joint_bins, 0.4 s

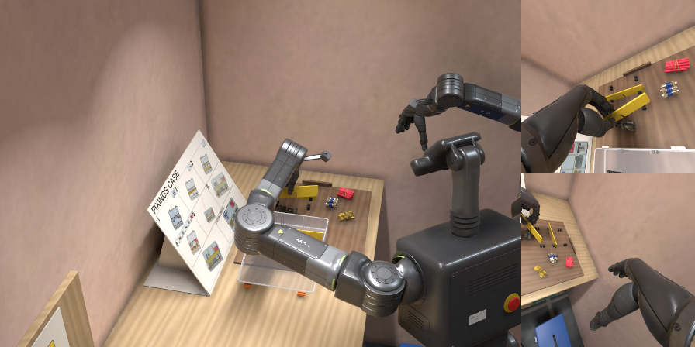R joints 136 46 -84 106 -91 94 -121, 501 -181 275, 0 0 -100, 100 0 0, 96, tips 15 -12 123, 21 106 124, 4 106 125, -13 107 122, -28 104 102. L joints 111 37 -89 86 76 -65 34, 651 139 102, 2 0 -100, -94 33 -2, 0, tips 15 -39 124, 24 -53 125, 6 -54 125, -10 -43 56, -22 -42 51. Torso joints 149. Camera -765 920 1221, 75 -36 -55, -44 -90 -1

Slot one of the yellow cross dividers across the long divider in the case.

128 128 128 128 128 128 128 255 128 128 128 128 128 128 128 128 128 128 128 128 128 128 128 137 135 121 166 97 96 210 0 128 128 128 128 128 128 128 128 128 128 128 128 128 128 128 128
